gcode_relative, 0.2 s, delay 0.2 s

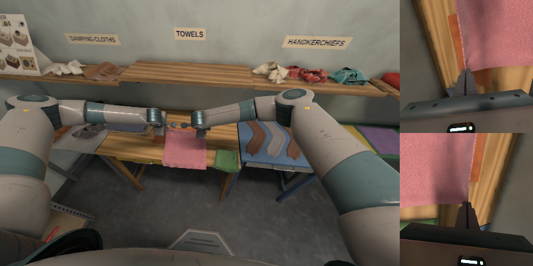R 698 36 876, 53 -7 -85, 85 -1 53, 3. L 699 278 875, 53 7 -85, -85 1 -53, 3. Base. Camera 136 10 1487, 67 7 -74, 10 -100 0

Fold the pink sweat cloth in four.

T1 G91 G1 X3.5 Y-1.3 Z-6.2 A0.0 B-0.9 C0.0 S0.0
T2 G91 G1 X9.5 Y-1.0 Z-5.3 A-0.2 B-0.5 C0.0 S0.0
